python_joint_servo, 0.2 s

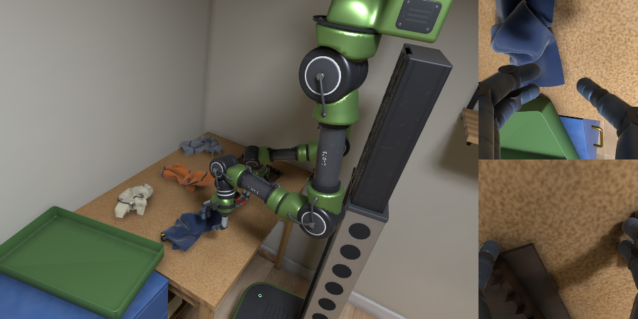R joints -10 -14 86 -31 -98 -48, 301 -238 19, 0 0 -100, 48 88 0, 121, tips 0 -69 146, 12 69 146, -12 69 146. L joints -16 -18 111 -8 -112 -8, 357 161 137, 36 -6 -93, -85 40 -35, 36, tips 0 27 145, 12 -26 146, -12 -26 147. Torso joints 816. Base. Camera 36 956 939, 25 -81 -52, -92 -37 13
right.servo_j([-0.179, -0.248, 1.503, -0.533, -1.717, -0.841])
right.gripper.move(0.121)
right.move_thumb(0.000, -0.069, 0.146)
right.move_index(0.012, 0.069, 0.146)
right.move_middle(-0.012, 0.069, 0.146)
left.servo_j([-0.286, -0.306, 1.933, -0.142, -1.949, -0.136])
left.gripper.move(0.036)
left.move_thumb(0.000, 0.027, 0.145)
left.move_index(0.012, -0.026, 0.146)
left.move_middle(-0.012, -0.026, 0.147)
torso.move(0.816)
base.move(0.000, 0.000, 0.000)

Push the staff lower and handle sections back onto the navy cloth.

right.servo_j([-0.228, -0.220, 1.482, -0.508, -1.746, -0.806])
right.gripper.move(0.123)
right.move_index(0.012, 0.070, 0.146)
right.move_middle(-0.012, 0.072, 0.145)
left.move_middle(-0.012, -0.026, 0.146)
